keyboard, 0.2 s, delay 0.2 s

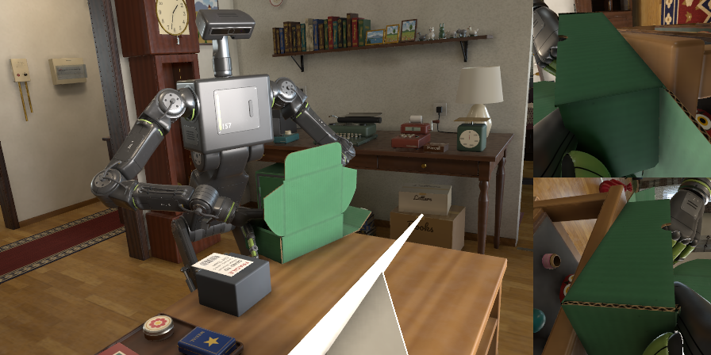R -17 469 1077, 50 70 -50, 76 -9 64, 40, tips 9 -17 120, 20 38 121, 4 40 121, -12 47 121, -28 49 109. L 151 465 1195, 48 61 -63, 79 2 62, 0, tips 15 -37 124, 21 -49 125, 4 -50 124, -13 -50 122, -27 -50 109. Base. Camera 490, -2 25 97, 100 7 0

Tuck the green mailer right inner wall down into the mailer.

R> z15 index 1 9 3 middle 1 2 0 ring 0 2 0 little 1 3 0
